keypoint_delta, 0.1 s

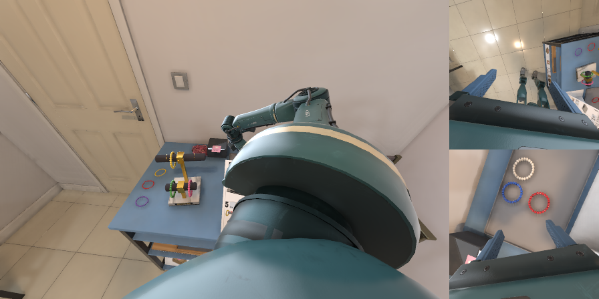R 96 509 579, 36 92 17, 46 -1 -89, 88. L -539 145 -18, 0 100 0, 51 0 86, 110. Base. Head -59 40. Camera 645, 0 64 77, 100 0 0

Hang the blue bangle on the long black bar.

R518530507515482522528485529 L500500500 B500500500 E501500
